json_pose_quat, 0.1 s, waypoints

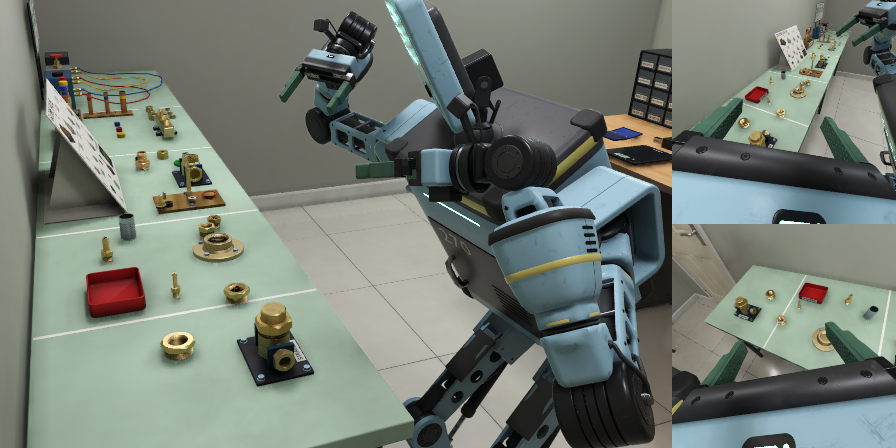R 312 -323 337, 74 36 -57, 47 -88 5, 110. L 389 118 333, 35 -89 -29, -92 -28 -26, 110. Base. Camera 898 894 655, -43 -81 -40, -88 47 2
{"right": {"position": [0.312, -0.323, 0.337], "rotation": [0.092, -0.858, -0.225, -0.453], "gripper": 0.110}, "left": {"position": [0.389, 0.118, 0.333], "rotation": [0.266, 0.596, -0.537, 0.535], "gripper": 0.110}, "base": [0.000, 0.000, 0.000]}

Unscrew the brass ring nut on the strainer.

{"right": {"position": [0.372, -0.318, 0.325], "rotation": [0.141, -0.876, -0.165, -0.430]}, "left": {"rotation": [0.266, 0.596, -0.536, 0.535]}, "base": [0.000, 0.000, -0.001]}
